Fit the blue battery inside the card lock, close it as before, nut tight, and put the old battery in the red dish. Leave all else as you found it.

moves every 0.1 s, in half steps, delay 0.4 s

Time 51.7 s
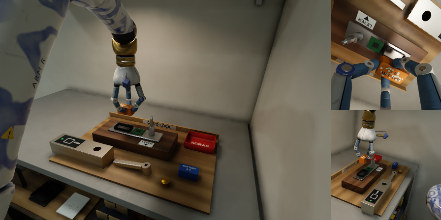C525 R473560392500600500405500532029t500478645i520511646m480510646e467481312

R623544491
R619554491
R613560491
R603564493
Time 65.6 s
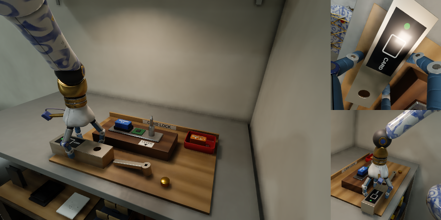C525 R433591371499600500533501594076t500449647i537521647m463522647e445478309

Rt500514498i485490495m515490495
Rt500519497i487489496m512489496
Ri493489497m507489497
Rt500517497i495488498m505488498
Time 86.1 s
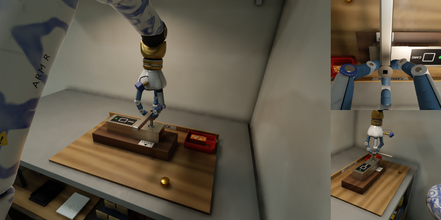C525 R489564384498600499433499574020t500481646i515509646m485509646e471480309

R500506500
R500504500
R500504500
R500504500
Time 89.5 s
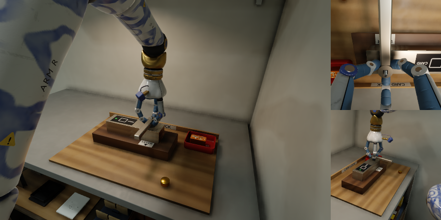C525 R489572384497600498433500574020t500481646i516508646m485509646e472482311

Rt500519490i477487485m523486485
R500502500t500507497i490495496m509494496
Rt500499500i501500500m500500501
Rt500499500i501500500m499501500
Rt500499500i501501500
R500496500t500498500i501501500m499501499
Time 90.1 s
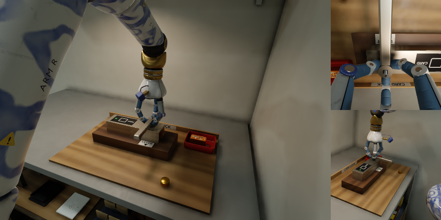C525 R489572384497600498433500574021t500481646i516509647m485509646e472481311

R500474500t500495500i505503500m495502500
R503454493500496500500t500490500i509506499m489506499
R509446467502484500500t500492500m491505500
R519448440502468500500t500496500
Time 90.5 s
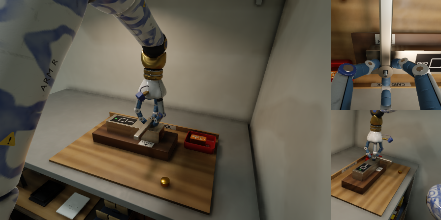C525 R489571384497600498433500574026t500478646i518510647m483511647e472482311

R526472414502454500500i502501500
R530500399502444500500
R531526394500442498500
R530546397500444498500
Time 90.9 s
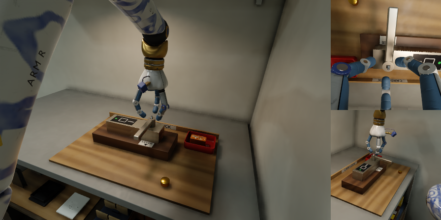C525 R491561377497600499424499565045t500469646i526515646m474515646e471476303

R528566405500448498500
R525580419500456498500
R518584443500468498500
R510578465500480498500
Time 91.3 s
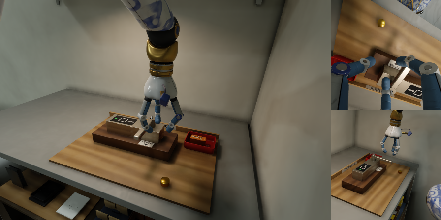C525 R498566355499600500404499528046t500469646i527515646m473516646e469469287

R506558482500490500500
R503538493500496500500
R500518498
hold
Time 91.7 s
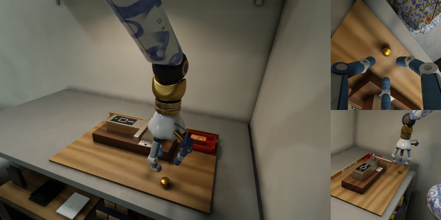C525 R502583341500600500400500502046t500469646i527515646m473516646e472469286

hold
hold
R500518502t500502500i498499500m502499500
R500536502t500504500i496498500m504498500
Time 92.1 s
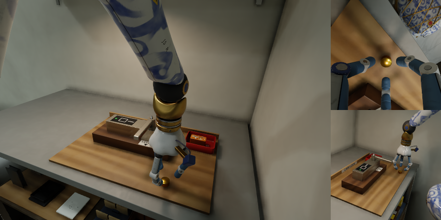C525 R502588340500600500400500500046t500469646i527515646m473516646e474470288

R500536502t500504500
R500524500t500504500i496498500m504498500
R500512500t500504500i496498500m504497500
Rt500504500i496498500m504497500
Rt500504500i496498500m504497500
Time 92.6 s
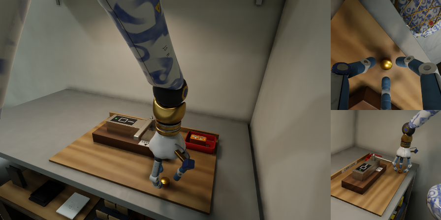C525 R502594341499600500400499501040t500472646i524514646m476514646e477472292

Rt500504500i496498500m504498500
Rt500504500i496498500m504498500
Rt500504500i496498500m504498500
Rt500504500i496497500m504498500
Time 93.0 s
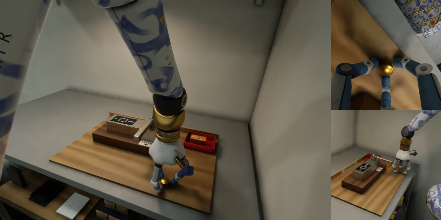C525 R502596341500600500400500501029t500477646i519511646m480511646e477473293

Rt500502499i497498498m503498498
Rt500506497i491494495m509495495
Rt500511494i485491491m515491491
Rt500512494i484491491m516491491
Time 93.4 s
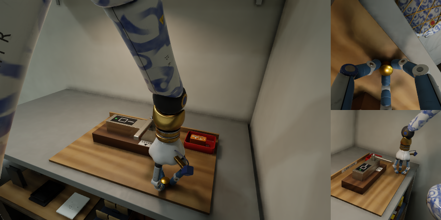C525 R502596341500600500400500501022t500481647i517510647m483510647e477472292

Rm515492492
R500496500
R500480500
R499462504500496500500
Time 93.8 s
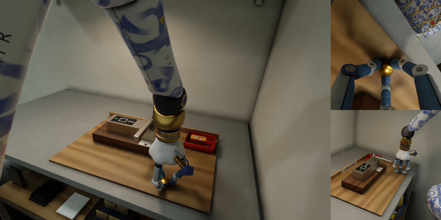C525 R502596341500600500400500501019t500482646i516509646m485508646e477473293

R494440518500482500500
R489422533500468500500
R485416551500454500500
R482420564500442500500
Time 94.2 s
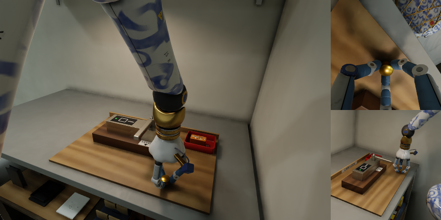C525 R502592341500600500400500499019t500482646i516509646m485508646e476471290

R479428570500434500500
R478434575500430500500
R477442577500430500500
R477450577500428500500
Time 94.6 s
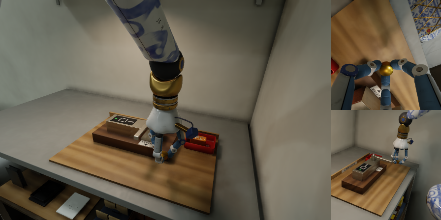C525 R499574351500600500406500466019t500482646i516509646m485508646e472469287

R477460579500426500500
R477474579500428500500m515494492
R480496566500440500500
R484514549500454500500e539532534
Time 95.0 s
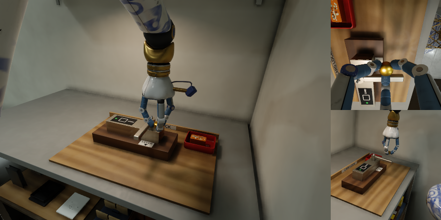C525 R493560370500600500443500418019t500482646i516509646m485508646e474472294

R492522528502474502500e541526517
R499522513502490502500e524514505
R498514502
hold
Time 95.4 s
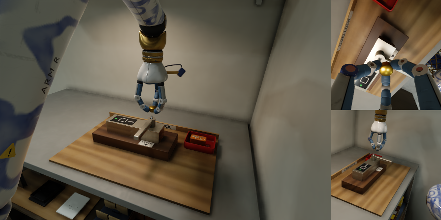C525 R489559383501600499479499402019t500483645i516509646m485509646e480479304

hold
hold
hold
R498502498
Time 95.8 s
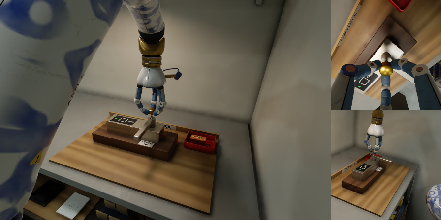C525 R489562384500600500483500401019t500483645i516509646m485509646e483481305

R498504498
R498506500
R500510500
R500510500
R500510500
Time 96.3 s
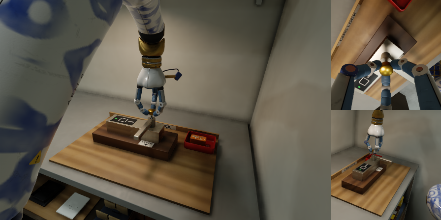C525 R489563384500600500483500401019t500483645i516509646m485509646e483481305

R500510500
R500510500
R500506500
R500498500
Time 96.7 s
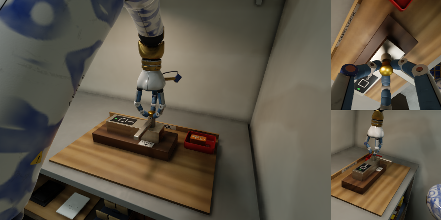C525 R489566384500600500483500401019t500483645i516509646m485509646e484482306

hold
hold
hold
Rm514493493
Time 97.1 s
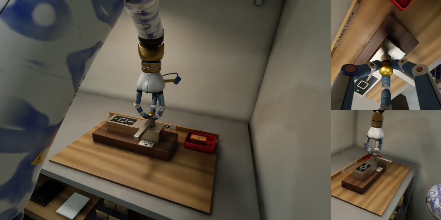C525 R489566384500600500483500401019t500483645i516509646m485509645e484482306

hold
R500500500500518500500
R502500500502560500500
R502500500502594500500
R502500500500606500500
R502500500500608500500
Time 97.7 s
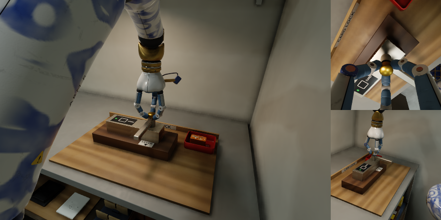C525 R489566384500600500477500403019t500483645i516509646m485509646e483482306

R500500500500608500500
R500500500500608502500
R500500500500610502500
R500500498500610500500
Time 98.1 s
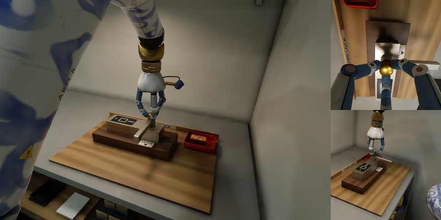C525 R489566384500600500416500445019t500483645i516509646m485509646e479480306

R500500498500608500500i483492491
R500500500500608500500
R500500500500608500500
R500500500500608500500
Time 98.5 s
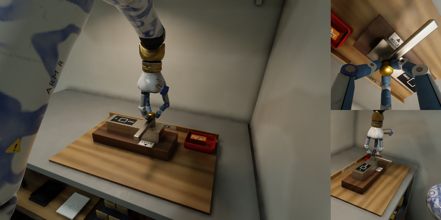C525 R489566384500600500403500526019t500483645i516509646m485509646e475480307

R500500500500608500500
R498500500500608500500
R498500500500608500500
R500500500500608500500
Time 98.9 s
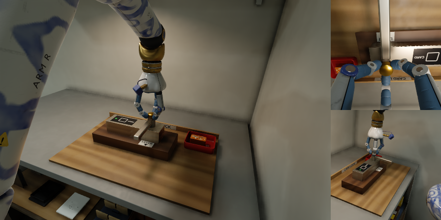C525 R489566384500600500463500593019t500483645i516509646m485509646e470479308

R500500500500610502500
R500500502502610500500
R500500502500608500500
R500500502500608500500
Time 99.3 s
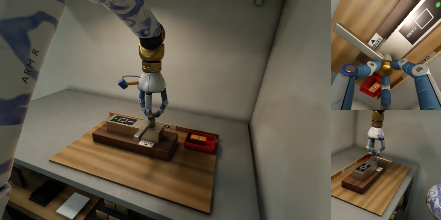C525 R489566384500600500533500594019t500483645i515509646m485509646e466479310

R500500502500608500500
R500500500502608500500
R500500502502608500500
R500500502500608500500
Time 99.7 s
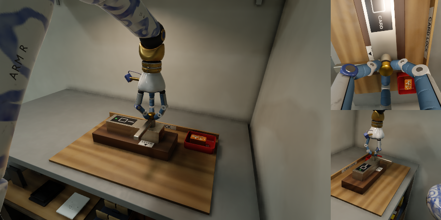C525 R489566384500600500592500538019t500482645i515509646m485508646e462480311

R500500502500608500500
R502500502500610500500
R502500500500610500500
R502500500500608500500
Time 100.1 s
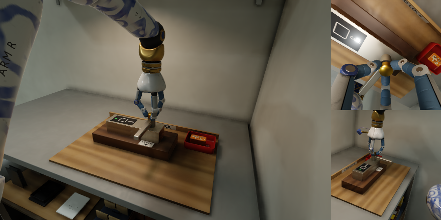C525 R489566384500600500591500458019t500482645i515509646m485508646e458480312

R502500500500608500500
R502500500500600500500
R502500500500580500500
R502500500500564500500i485490491
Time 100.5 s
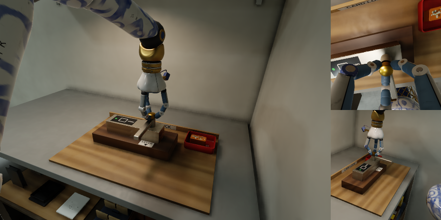C525 R489566384500600500530500405019t500483645i515509646m485508646e454481314

R502502500500558500500e471514515
R500500500500544500500e458522522
R500500500500520498500
hold
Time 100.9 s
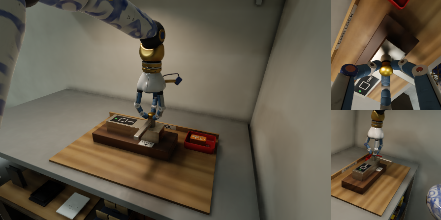C525 R489566384500600500467500406019t500483645i515509646m485509646e450483316

hold
R502500500500502500500t500508497i488493494m512495495e493508506
R502500500500506500500t500503499i496498498m504498498e486512509
Rt500499500i501500500m499500500
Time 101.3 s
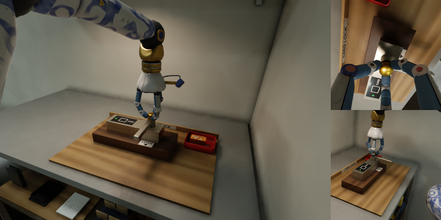C525 R489566384500600500449501414019t500483645i515509646m485509646e444486318

R502500500500498500500t500499500i501500500m499501500
R500500500500486500500t500498500i501501500m499501500
R500500500500468500500t500498500i502501500m499501500
R500500500500436500500t500498500m499501500
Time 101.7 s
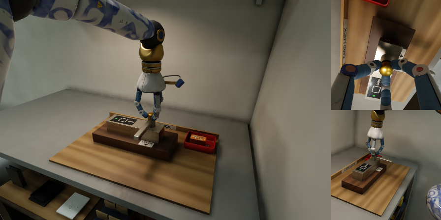C525 R489566384500600500446500416022t500482646i517510646m484509646e442487319

R500498500500408500500
R500498498500398500500
R498498498500396500500t500499500i501501500m498501500
R498498500500394500500t500498500
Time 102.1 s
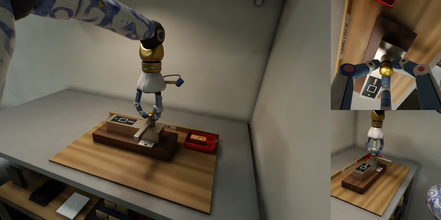C525 R489566384500600500471500404026t500479646i518511646m482511647e444486319

R500498500500394500500i502501500m498501500
R500500500500394500500
R500500500500394500500
R500498500500394500500
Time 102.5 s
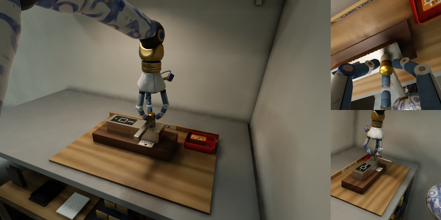C525 R489566384500600500548500412029t500478646i519511646m481511646e449483316

R500498500500394500500
R498498500500394500500
R500498500500394500500
R500500500500394500500
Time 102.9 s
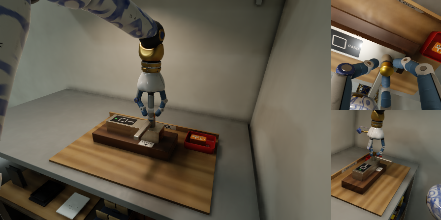C525 R489566384500600500597500475032t500477646i521512646m480512647e454481314

R500500500500394500500
R500498500500396500500
R500498500500396500500
R500498500500394500500
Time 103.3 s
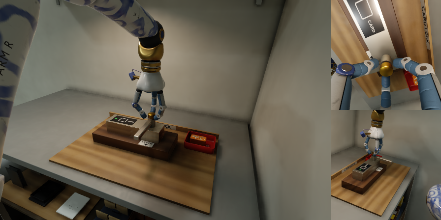C525 R489566384500600500585500553032t500477646i521512646m480512647e459480312

R500500500500394500500
R502500500500394500500
R502498500500394498500
R500498500500396498500e510500498
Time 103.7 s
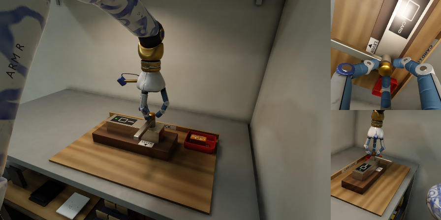C525 R489566384500600500520500598032t500477646i521512646m480512647e463479310

R500500500498396500500
R500500500498394500500
R500498500500394500500
R500498498500394500500
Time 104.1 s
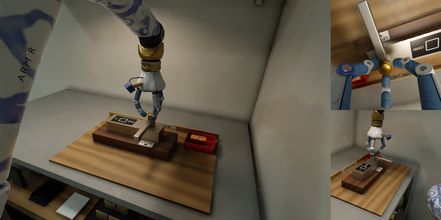C525 R489565384500600500443500582032t500477646i521512646m480512647e466479309

R500500498500394500500
R500500500500394500500
R500498500500394500500
R500498500500394500500
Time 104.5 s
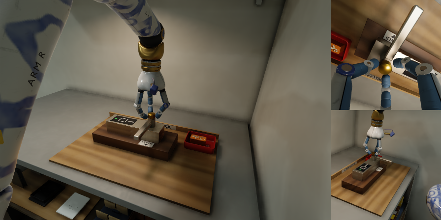C525 R489565384500600500400500505032t500477646i521512646m480512647e470479308

R500500500500394500500
R500500500500394500500
R500498500500402500500
R500498500500440500500
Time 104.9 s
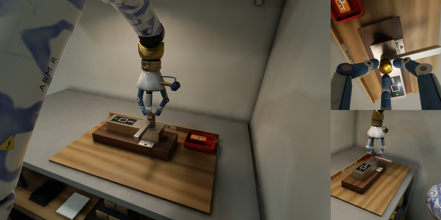C525 R489565384500600500421500438032t500477646i521512646m480512647e475479307

R500500500500480500500
R500500500
hold
Rt500501500i498499500m502499500
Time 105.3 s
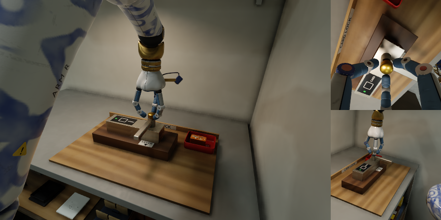C525 R489565384500600500476500403032t500477646i521512646m480512647e478480306

Rt500504500i496498500m504497500
hold
Rt500504500i496498500m504497500
Rt500504501i501500500m504498500
Rt500499501i499500500m501500500
Rt500504498i493496497m506497497
